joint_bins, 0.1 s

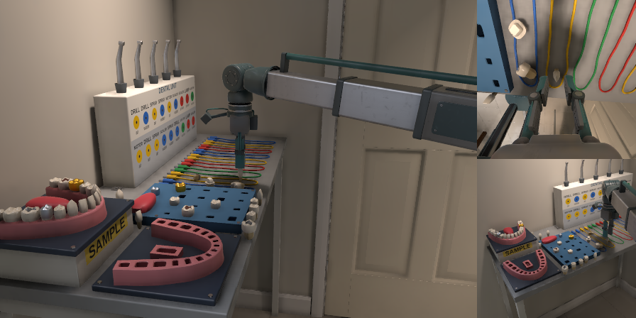R joints 26 95 151 162 0 -95 -34, 740 -342 914, 0 0 -100, 14 -99 0, 26. Torso joints 584. Base. Camera 538 674 1241, 19 -94 -30, -98 -20 -1

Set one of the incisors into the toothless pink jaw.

128 127 128 128 128 129 128 70 128 128 128 128
